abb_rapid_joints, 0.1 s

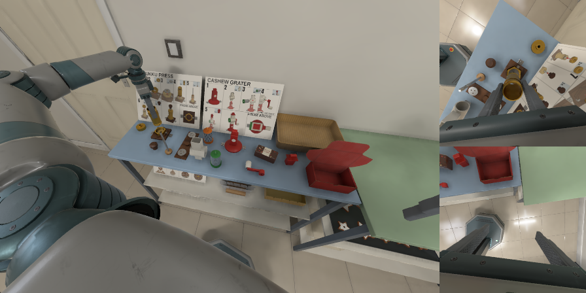R joints 88 72 -66 132 -76 106 -118, 416 -368 282, 0 0 -100, 0 -100 0, 128. L joints 95 82 -97 89 91 -88 155, 506 645 164, 0 -1 -100, 53 84 -1, 50. Torso joints 737. Base. Head 29 50. Camera 122 39 638, 56 31 -77, 48 -88 0
T_ROB_R: MoveAbsJ [87.5,71.7,-66.2,131.6,-76.0,106.4,-118.3], vmax, fine, tool0;
T_ROB_R: g_MoveTo 128.0;
T_ROB_L: MoveAbsJ [95.0,81.5,-97.1,89.3,91.2,-87.8,155.3], vmax, fine, tool0;
T_ROB_L: g_MoveTo 50.2;
Set_torso [737.2];
Set_base [0.0,0.0,0.0];
Set_head [28.6,49.9];

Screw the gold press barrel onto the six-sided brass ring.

T_ROB_R: MoveAbsJ [87.5,71.8,-66.2,131.6,-76.0,106.4,-118.3], vmax, fine, tool0;
T_ROB_L: MoveAbsJ [90.3,81.5,-98.4,88.0,90.5,-81.4,157.6], vmax, fine, tool0;
T_ROB_L: g_MoveTo 47.8;
